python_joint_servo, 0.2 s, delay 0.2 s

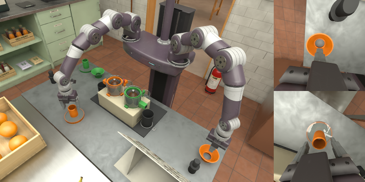R joints -1 71 20 45 0 44 -41, 580 -180 91, -1 0 -100, 67 -74 -1, 76. L joints 65 54 30 75 0 21 -62, 237 574 85, 0 0 -100, 6 -100 0, 0. Torso joints 829. Base. Camera 859 563 903, -56 -47 -68, -67 74 4
right.servo_j([-0.013, 1.235, 0.350, 0.794, 0.006, 0.772, -0.724])
right.gripper.move(0.076)
left.servo_j([1.141, 0.941, 0.518, 1.307, -0.008, 0.370, -1.074])
left.gripper.move(0.000)
torso.move(0.829)
base.move(0.000, 0.000, 0.000)

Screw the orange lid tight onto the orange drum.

right.servo_j([-0.013, 1.321, 0.332, 0.738, 0.006, 0.755, -0.724])
left.servo_j([1.142, 0.942, 0.518, 1.307, -0.008, 0.370, -1.075])
